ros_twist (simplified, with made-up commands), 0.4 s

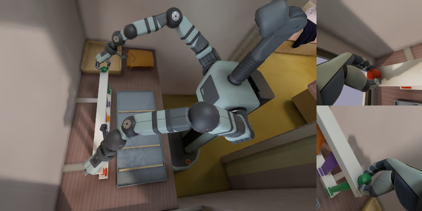R 663 -247 1058, 0 0 -100, 95 32 0, 23, tips 12 21 104, 20 56 105, 6 58 105, -9 36 47. L 661 279 1058, 0 0 -100, -82 -58 0, 23, tips 15 -20 104, 20 -55 105, 5 -56 105, -9 -37 47. Base. Camera 546 391 1727, -22 -49 -84, -98 11 19

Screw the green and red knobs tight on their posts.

right_twist: {linear: {x: 0.001, y: 0.000, z: 0.001}, angular: {x: 0.00, y: 0.00, z: -2.07}}
right_gripper: {position: 0.008}
right_thumb: {thumb_x: 0.000, thumb_y: 0.000, thumb_z: 0.000}
right_index: {index_x: 0.000, index_y: 0.000, index_z: 0.000}
right_middle: {middle_x: 0.000, middle_y: 0.000, middle_z: 0.000}
right_ring: {ring_x: 0.000, ring_y: 0.000, ring_z: 0.000}
left_twist: {linear: {x: 0.000, y: -0.002, z: -0.003}, angular: {x: -0.01, y: -0.01, z: -2.07}}
left_gripper: {position: 0.008}
left_thumb: {thumb_x: -0.002, thumb_y: 0.002, thumb_z: 0.000}
left_index: {index_x: 0.000, index_y: 0.000, index_z: 0.000}
left_middle: {middle_x: 0.001, middle_y: -0.002, middle_z: 0.002}
left_ring: {ring_x: 0.000, ring_y: 0.000, ring_z: 0.000}
cmd_vel: {linear: {x: 0.000, y: 0.000}, angular: {z: 0.000}}
